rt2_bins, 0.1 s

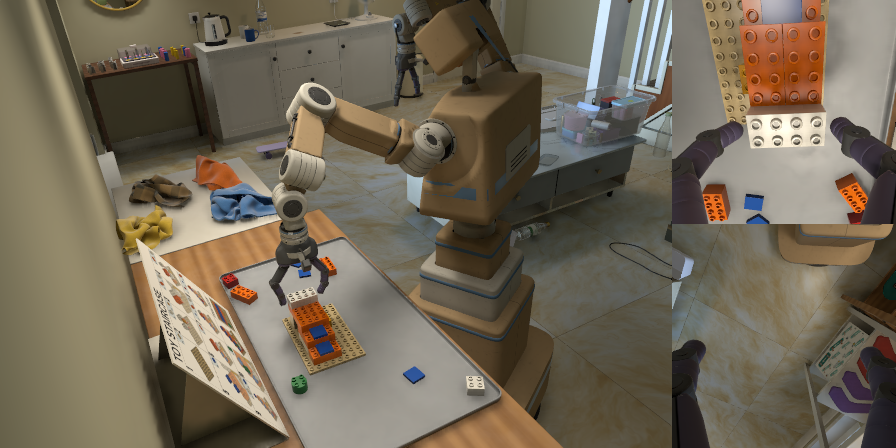R 348 -213 272, 0 0 -100, 0 100 0, 126, tips 0 -74 146, 0 74 147. L 138 657 90, 0 0 -100, 53 85 0, 73, tips 0 47 146, 0 -42 146. Base. Camera -530 1361 814, 54 -68 -50, -81 -58 -8

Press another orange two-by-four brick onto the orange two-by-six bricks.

0 128 128 128 128 128 128 0 128 128 128 128 128 128 128 128 128 128 128 128 105 128 127 128 128 128 128 128 128 128
